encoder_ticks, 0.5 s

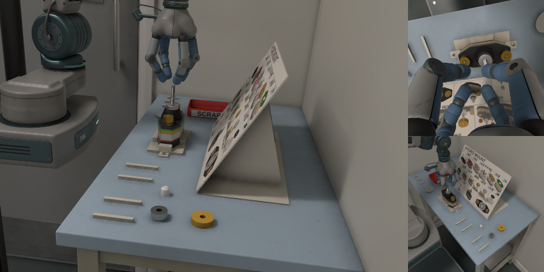R joints -86 97 -4 115 0 69 -44, 362 109 187, 0 0 -100, 84 54 0, 30, tips 0 -25 157, 25 0 158, 0 25 158, -24 0 158. Torso joints 593. Base. Camera 476 -888 430, -2 93 -37, 100 5 7
1065,3155,2001,3362,2049,2829,1552,30,0,-25,157,25,0,158,0,25,158,-24,0,158,593,0,0,2048

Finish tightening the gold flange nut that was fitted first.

1025,3067,2027,3351,2048,2817,1443,30,0,-25,157,25,0,158,0,24,158,-24,0,158,593,0,0,2048
